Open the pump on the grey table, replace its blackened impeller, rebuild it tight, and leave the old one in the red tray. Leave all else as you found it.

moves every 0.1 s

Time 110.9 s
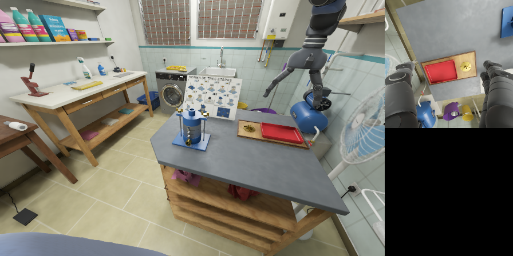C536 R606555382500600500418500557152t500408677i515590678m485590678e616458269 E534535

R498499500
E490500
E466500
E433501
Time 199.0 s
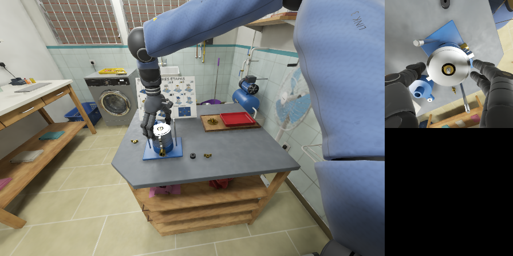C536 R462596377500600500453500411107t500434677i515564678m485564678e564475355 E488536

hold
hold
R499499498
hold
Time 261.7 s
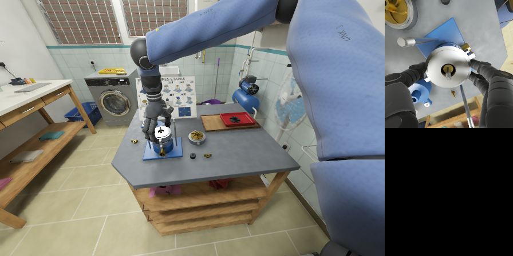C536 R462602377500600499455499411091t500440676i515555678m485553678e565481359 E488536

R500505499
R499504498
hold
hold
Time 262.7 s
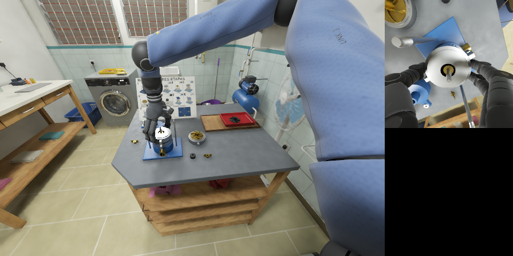C536 R461604377500600498455498410091t500440676i515554678m485553678e564482360 E488536

R499502497
R500502497
R501500497
R502499498
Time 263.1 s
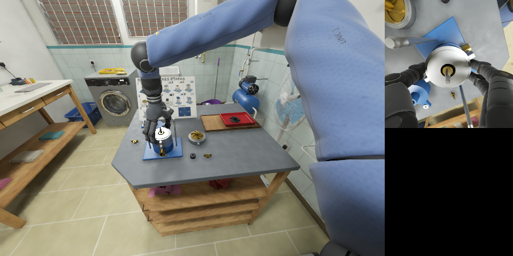C536 R462604376500600499455499410091t500440676i515554678m485553678e564482360 E488536

R501499500
R501500501
R499500500
hold
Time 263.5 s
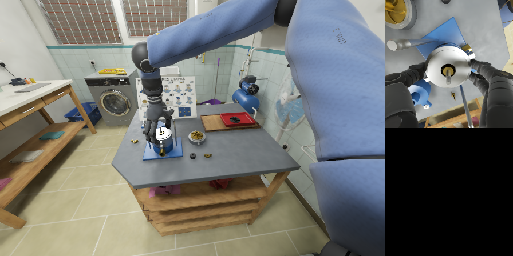C536 R462604377500600499455499411091t500440676i515554678m485553678e564482360 E488536

R498499499
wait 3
Rt500511500i500491500m500491500
R499498499t500501500i500500501m500500501
R499497499t500499500i500501500m500501500
R499495499t500497500i500503500m500502500
R499491499t500497500i500503500m500503500
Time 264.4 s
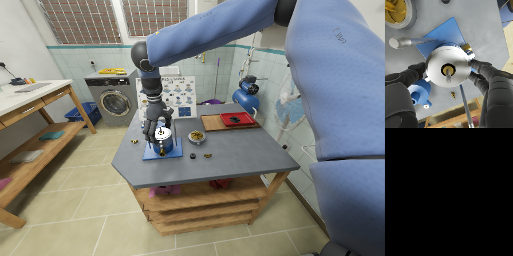C536 R461603377500600499455499411096t500438676i515557678m485555678e564482360 E488536

R500484499t500493500i500508500m500510500e501492494
R500472498t500495500e502485489
R499460498t500498501m500506500e503481486
R499452499e504478483
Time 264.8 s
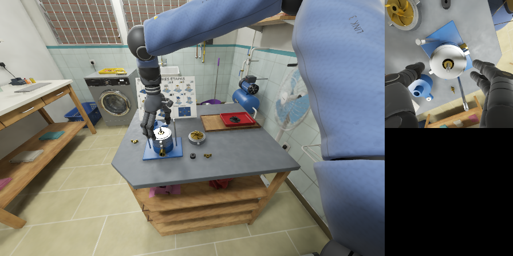C536 R462592377500600499455499410109t500432676i515564678m485564678e566475355 E488536

R502450501t500502500e505478482
R515459506e515482484
R530472512e525489487
R542485517e533497492
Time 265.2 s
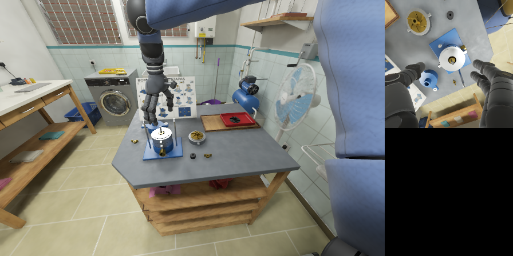C536 R469575380500600499455499411108t500434676i515564678m485564678e573467348 E488536

R546495519e536502495
R547499520501501499500e536504495
R546501519e534505495
R544507518e533509497
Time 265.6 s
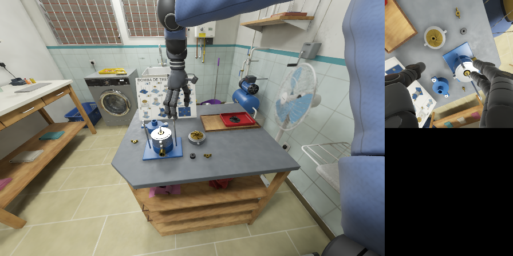C536 R489574389500600500455500411108t500434676i515564678m485564678e589468345 E488536

R541516517e530513500
R534528514e525518505
R526536511e519521510
R518535508e514520511
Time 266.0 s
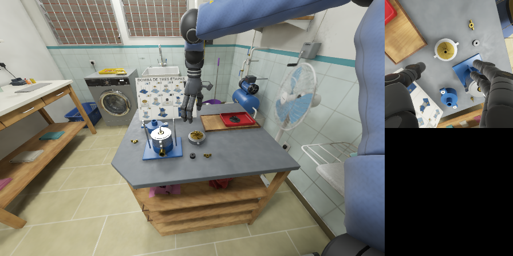C536 R504586395500600500455500411108t500434676i515564678m485564678e600475346 E488536

R512529504e510517509
R506519501501501500500e506512507
R502511499e503508505
R500504499
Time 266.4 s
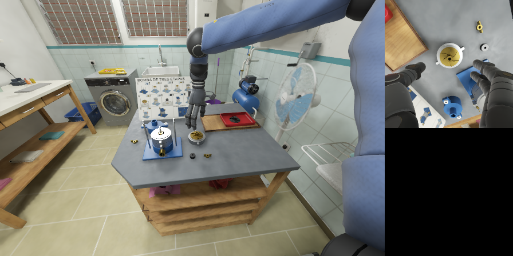C536 R508596397500600500454500411108t500434676i515564678m485564678e603480349 E488536

hold
hold
hold
R499502499t500508500i500492500m500492500
R498505499t500512500i500489500m500489500
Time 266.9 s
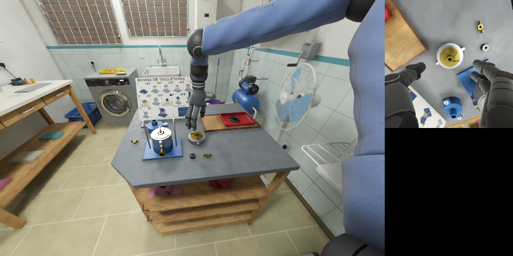C536 R508597397500600500454500411105t500436676i515563678m485563678e603481349 E488536

R498508499i500489500m500489500
R499508499t500507500i500488500m500488500
R500509499t500504500i500488500m500488500
R499508499t500504500i500488500m500488500
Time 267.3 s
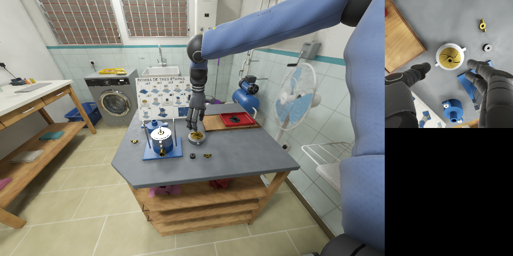C536 R508601397500600500454500411079t500447676i515548678m485548678e603483351 E488536

R499508499t500508500i500488500m500488500
R499508498t500512500i500488500m500488500
R499509498t500512500i500488500m500488500
R499509499t500512500i500488500m500488500
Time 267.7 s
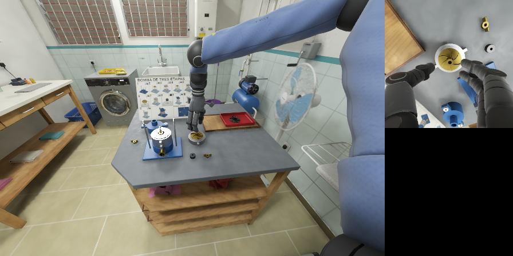C536 R508605397500600500454500411054t500458676i515534678m485534678e603485353 E488536

R499509499t500512500i500494500m500494500
R500508499t500512500i500495500m500495500e499505503
R500508499t500504499i500495499m500495499e499504503
R499508498t500502500i500498500m500498500
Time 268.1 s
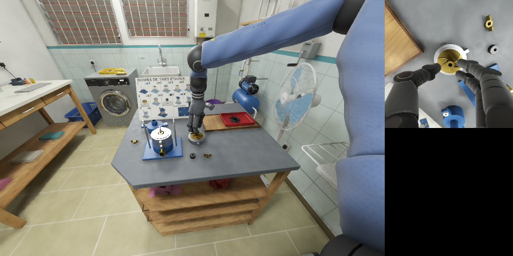C536 R508609397500600500454500411033t500471676i515526678m485526678e602487354 E488536

R499509498t500504499i500497499m500497499
R499509499t500511498i500493498m500493498
R500507500t500501500i500499500m500499500
R500506499t500498501i500502501m500503501
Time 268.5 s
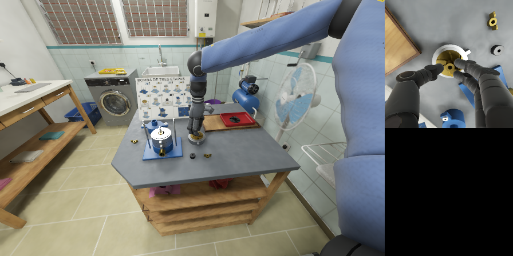C536 R508614397500600500454500411021t500477675i515521677m485521677e602489356 E488536

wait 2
R499499499i500502500
hold
Rt500504500i500496500m500496500
Rm500495500
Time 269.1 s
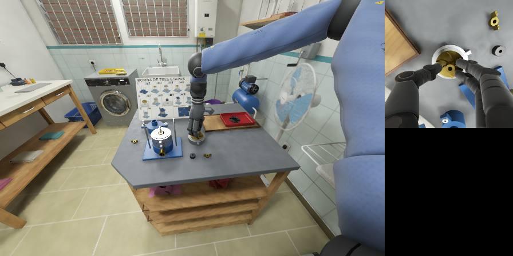C536 R508615397500600500454500411029t500473676i515525678m485525678e602490356 E488536

R499498499t500505500m500495500
Rt500504500i500495500m500495500
Rt500504500i500495500m500495500
Rt500504500i500495500m500495500
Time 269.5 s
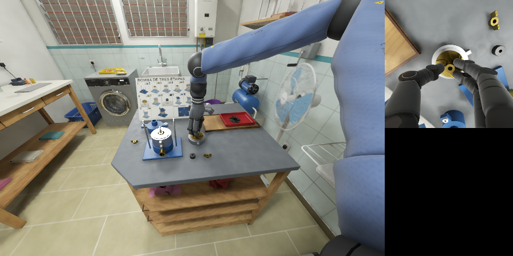C536 R508615397500600500454500411017t500479676i515518678m485519678e602490356 E488536

Rt500504500i500495500m500495500
Rt500504500i500495500m500495500
Rt500499500i500499500m500494500
Rt500503499i500498499m500497499
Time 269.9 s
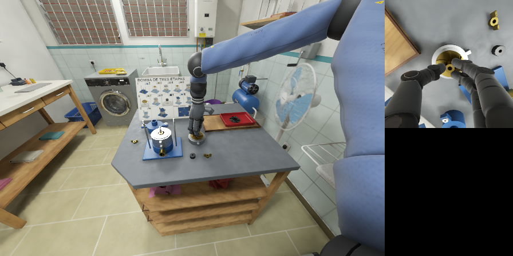C536 R508615397500600500454500411011t500481677i515515679m485514679e602490356 E488536

Rt500507497i500495497m500495497
Rt500510496i500494497
Rt500507497i500496498m500496498
Rt500507498i500496499m500495498
